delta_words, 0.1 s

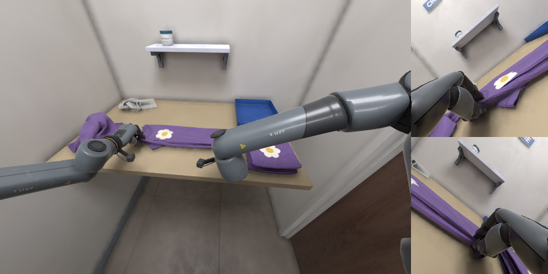R 70 400 428, 5 84 54, 7 -54 84, 0, tips 16 37 123, 24 52 125, 6 54 126, -13 47 121. L -282 400 463, 6 84 54, -8 54 -84, 0, tips 16 -36 124, 24 -52 125, 6 -53 126, -13 -48 121. Base. Head 0 40. Camera 429, 0 64 77, 100 0 0

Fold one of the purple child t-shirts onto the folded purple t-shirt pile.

R up 2 near 1 tipnear 1t503516493i500496497m500501497r499508500 L up 2 near 1t502484493i500502498m500497497r499492500
